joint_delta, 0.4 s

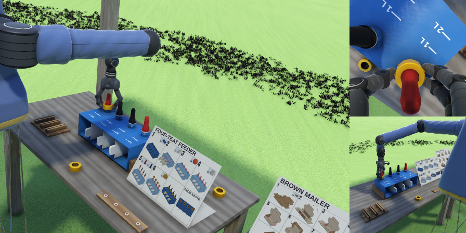R joints 88 16 -107 82 -73 0 40, 822 4 187, 0 0 -100, -45 89 0, 49, tips 0 -34 176, 15 38 178, -15 37 178. Torso joints 884. Base. Camera -664 -1280 1093, 79 45 -43, 55 -83 14

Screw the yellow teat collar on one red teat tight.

R466509560496455463938485t500513496i500490498m500488497 T499 B500500500
